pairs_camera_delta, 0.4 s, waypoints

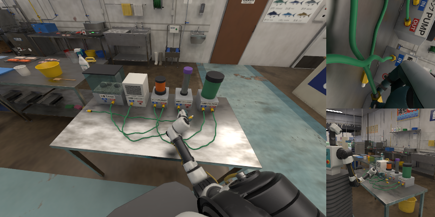R 186 71 787, 77 8 64, -55 -44 71, 5, tips 15 32 125, 15 60 126, 7 45 63, -10 42 56, -22 42 51. Base. Head -24 42. Camera 659, 1 -72 -69

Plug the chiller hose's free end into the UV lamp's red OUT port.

position x=+3 y=-33 z=-7 rotation rx=+3.7 ry=-12.5 rz=-11.1 grip=-5 thumb thumb_x=+1 thumb_y=+15 thumb_z=-4 index index_x=+2 index_y=-15 index_z=-5 middle middle_x=+0 middle_y=+0 middle_z=+0 ring ring_x=-1 ring_y=+2 ring_z=-1 little little_x=+1 little_y=-1 little_z=+0 | base forward=+0 left=+0 turn_left=+0.0 | head pan=+0.1 tilt=+0.0
